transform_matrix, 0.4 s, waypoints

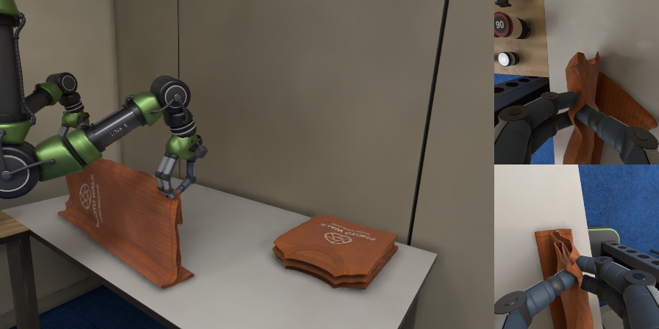R 376 -297 237, -28 -2 -96, -96 -9 28, 0, tips 0 -7 142, 12 8 144, -12 9 144. L 318 327 236, -28 -2 -96, 96 9 -28, 0, tips 0 6 142, 12 -7 144, -12 -7 144. Base. Camera -35 -1009 510, 65 72 -24, 75 -66 4
right matrix: 0.092 -0.957 -0.276 0.376 -0.996 -0.090 -0.022 -0.297 -0.004 0.277 -0.961 0.237; gripper: 0.000; thumb: 0.000 -0.007 0.142; index: 0.012 0.008 0.144; middle: -0.012 0.009 0.144
left matrix: -0.089 0.957 -0.277 0.318 0.996 0.087 -0.020 0.327 0.005 -0.278 -0.961 0.236; gripper: 0.000; thumb: 0.000 0.006 0.142; index: 0.012 -0.007 0.144; middle: -0.012 -0.007 0.144
base: 0.000 0.000 0.000

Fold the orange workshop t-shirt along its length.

right matrix: 0.092 -0.957 -0.277 0.399 -0.996 -0.090 -0.022 -0.294 -0.004 0.278 -0.961 0.222; thumb: 0.000 0.015 0.128; index: 0.012 -0.010 0.135; middle: -0.012 -0.010 0.135
left matrix: -0.089 0.957 -0.276 0.342 0.996 0.087 -0.020 0.329 0.005 -0.276 -0.961 0.222; thumb: 0.000 -0.016 0.127; index: 0.012 0.011 0.135; middle: -0.012 0.011 0.135
